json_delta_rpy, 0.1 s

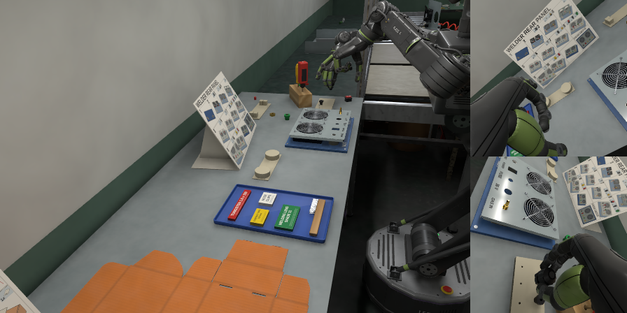R 504 -293 131, 0 0 -100, 42 91 0, 19, tips 15 30 124, 24 64 125, 6 64 125, -10 43 55, -22 42 51. L 404 265 329, -1 -1 -100, -100 1 1, 61, tips 14 -6 125, 19 -31 88, 4 -132 119, -9 -33 68, -19 -34 62. Base. Camera 315 1497 690, 33 -82 -47, -94 -34 -7

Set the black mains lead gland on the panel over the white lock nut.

{"right": {"position": {"x": -1.7, "y": 2.7, "z": 2.1}, "rotation": {"roll": 0.0, "pitch": 0.1, "yaw": 3.6}, "grip": 0.04}}
